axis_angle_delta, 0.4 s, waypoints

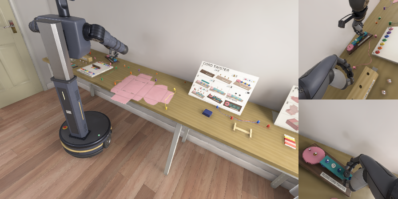R 581 -121 59, 0 0 -100, 78 -63 0, 30, tips 14 24 124, 24 69 125, 6 70 125, -10 41 61, -21 39 56. L 520 170 133, 1 0 -100, -70 71 -1, 19, tips 15 -30 125, 24 -63 125, 6 -64 126, -9 -41 62, -21 -39 57. Base. Camera -1022 -819 723, 80 12 -59, 20 -98 8

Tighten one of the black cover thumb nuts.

right position: 0.0 -0.1 0.1; rotation: -0.01 0.00 1.00 24.1; gripper: 3.1; thumb: 0.0 0.0 0.0; index: 0.0 0.1 0.0; middle: 0.0 0.1 0.0; ring: 0.0 0.0 0.2; little: 0.0 0.0 0.2
left position: 0.0 0.0 0.0; gripper: 0.4; thumb: 0.0 -0.3 -0.1; index: 0.0 0.2 -0.1; middle: 0.0 0.2 0.0; ring: 0.0 0.0 0.0; little: 0.0 0.0 0.0
base: 0.0 0.0 0.0
